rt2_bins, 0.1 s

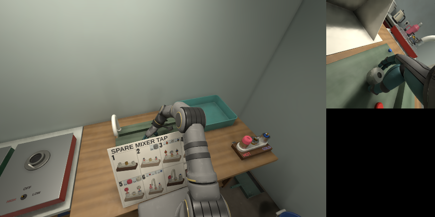R 509 56 33, 0 0 -100, -21 98 0, 56, tips 13 5 105, 20 73 105, 5 74 105. Base. Camera 19 134 759, 70 -22 -68, -30 -95 0

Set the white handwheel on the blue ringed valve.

0 128 128 128 128 128 128 131 128 132 128 128 124 128 128 124 128 128 128 128
